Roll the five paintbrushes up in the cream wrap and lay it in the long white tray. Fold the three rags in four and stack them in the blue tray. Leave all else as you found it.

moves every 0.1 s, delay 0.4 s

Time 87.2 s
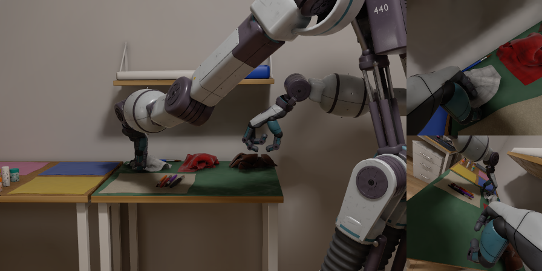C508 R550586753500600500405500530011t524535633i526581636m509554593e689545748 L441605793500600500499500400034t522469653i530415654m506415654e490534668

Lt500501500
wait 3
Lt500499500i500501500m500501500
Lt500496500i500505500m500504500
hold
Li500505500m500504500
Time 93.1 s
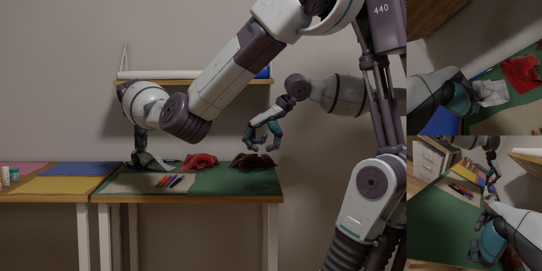C508 R550586753500600500405500530011t524535633i526581636m509554593e689545748 L444584784500599512504512401000t522455654i530436655m506438653e487544650

L503485488502498500500
L504485488502498500500
L504485488503498500500
L504486488503498500500
L504485488503498500500
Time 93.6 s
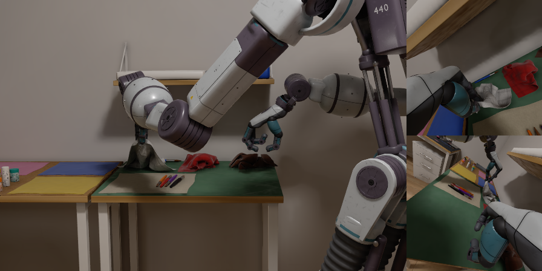C508 R550586753500600500405500530011t524535633i526581636m509554593e689545748 L445576778499598518507518402000t522455654i530436655m506438653e487549641

L505486488503498500500
L504488489
L503490491501499500500
L503493494501499500500
L502497497
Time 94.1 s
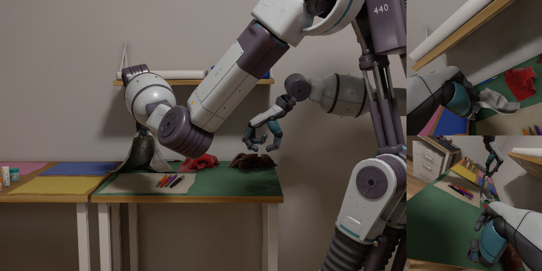C508 R550586753500600500405500530011t524535633i526581636m509554593e689545748 L447567772497597523511523403000t522455654i530436655m506438653e487552633

hold
hold
hold
hold
hold
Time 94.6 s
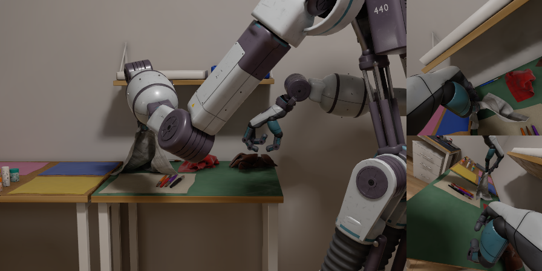C508 R550586753500600500405500530011t524535633i526581636m509554593e689545748 L449563768497597525513525404000t522455654i530436655m506438653e488553629

L500494498
L500487496501499500500
L500480494
L502476493500499500500
L502471492
L503471491500499500500
